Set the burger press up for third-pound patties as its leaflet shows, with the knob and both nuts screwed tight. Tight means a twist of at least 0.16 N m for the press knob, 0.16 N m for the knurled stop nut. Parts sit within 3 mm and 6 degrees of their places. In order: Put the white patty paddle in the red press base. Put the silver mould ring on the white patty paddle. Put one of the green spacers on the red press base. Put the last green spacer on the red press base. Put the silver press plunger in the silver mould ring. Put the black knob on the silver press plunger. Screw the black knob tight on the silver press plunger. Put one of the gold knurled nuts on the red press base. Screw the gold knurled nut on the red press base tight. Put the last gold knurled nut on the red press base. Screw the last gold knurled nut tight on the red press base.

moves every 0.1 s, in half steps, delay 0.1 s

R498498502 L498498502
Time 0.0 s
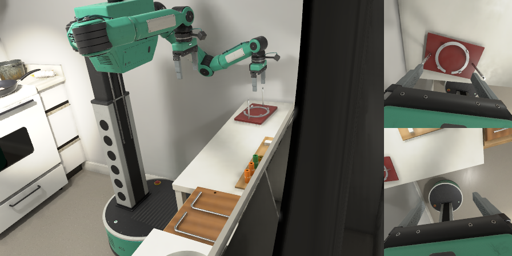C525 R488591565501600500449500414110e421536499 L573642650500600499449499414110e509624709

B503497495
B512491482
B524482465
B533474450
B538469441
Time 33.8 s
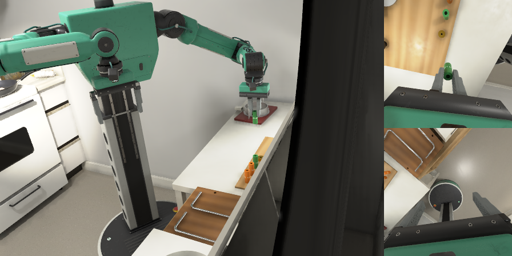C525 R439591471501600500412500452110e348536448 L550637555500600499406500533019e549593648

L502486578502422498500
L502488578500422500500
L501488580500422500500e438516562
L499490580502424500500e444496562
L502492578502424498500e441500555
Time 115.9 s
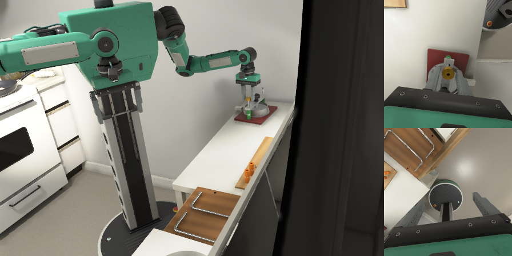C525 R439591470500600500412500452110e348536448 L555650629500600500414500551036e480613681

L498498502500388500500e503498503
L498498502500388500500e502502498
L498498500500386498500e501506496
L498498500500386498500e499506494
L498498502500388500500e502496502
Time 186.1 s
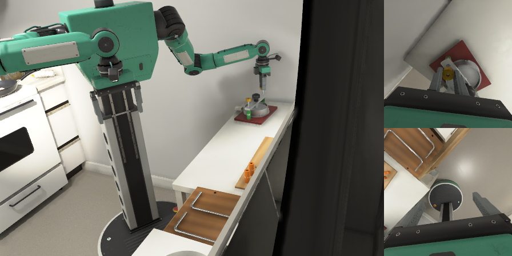C525 R439591471500600500412500452110e348536448 L580652665500600500513500401025e490612680

L496498501500564500500
L496498501500580500500
L496498501500582500500
L496498501500582502500
L496498501500578502500
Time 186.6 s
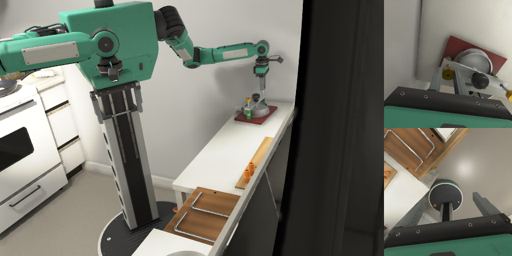C525 R439591471500600500412500452110e348536448 L580652665501600500453500412025e489605686

L496498501500566500500
L496498501500550500500e503490505
L496498501500536502500e502512492
L496498501500526500500
L496498501500514500500
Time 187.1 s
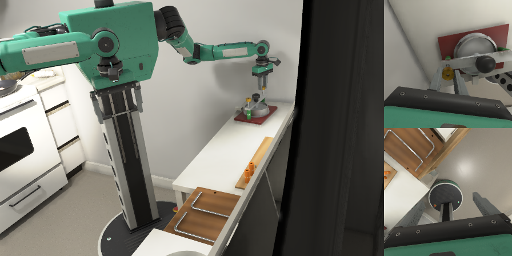C525 R439591471500600500412500452110e348536448 L580652665500600500417500444025e490600689

hold
hold
L496498501500528500500
L496498501500550500500e503492505
L496498501500538502500
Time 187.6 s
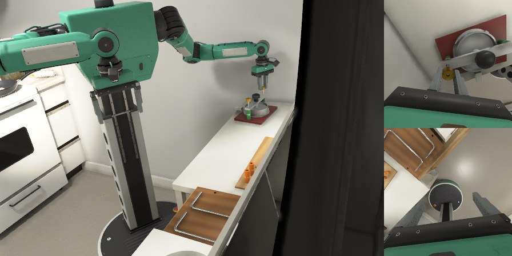C525 R439591471500600500412500452110e348536448 L580652665501600500409501459025e490599690

hold
hold
L496498501500502500521
hold
L498498502
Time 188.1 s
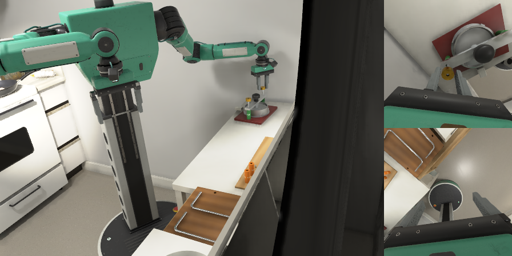C525 R439591471500600500412500452110e348536448 L580652665500600500405500469034e490599690

hold
hold
hold
hold
L494476501
L485456501
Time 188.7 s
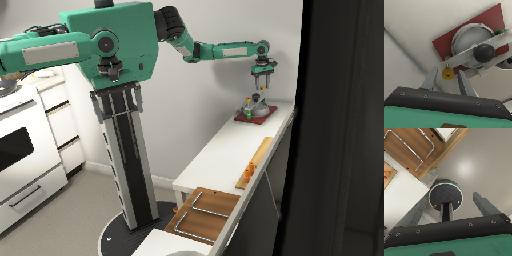C525 R439591471500600500412500452110e348536448 L580652665500600500405500470046e490599690

L460442506500498500500e469490512
L433434514502496500500e443490516
L416440531
L409454544
L420468548498502500500
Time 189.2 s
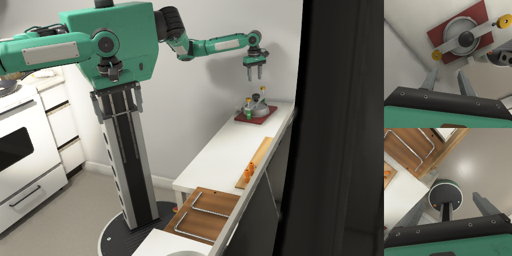C525 R439591470500600500412500452110e348536448 L568637669501600501405501468046e479595694

L441476545e439498499
L462484533e464516488
L477492520500502502500e480518488
L488496510e493510494
hold
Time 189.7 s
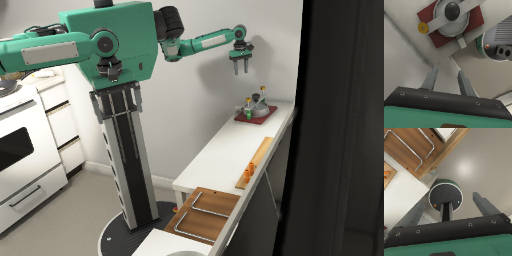C525 R439591470500600500412500452110e348536448 L554632678501600500405501470046e464596694

hold
hold
hold
hold
hold
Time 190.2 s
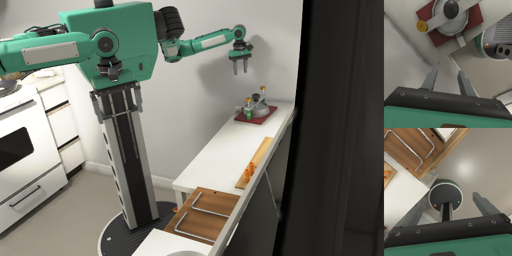C525 R439591471500600500412500452110e348536448 L553632679500600500405500470046e463596694

hold
hold
hold
hold
hold
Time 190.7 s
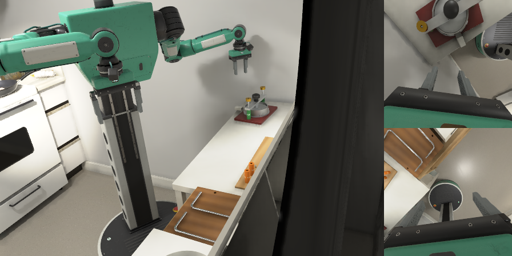C525 R439591470500600500412500452110e348536448 L553632679500600500405500470046e463596694

done
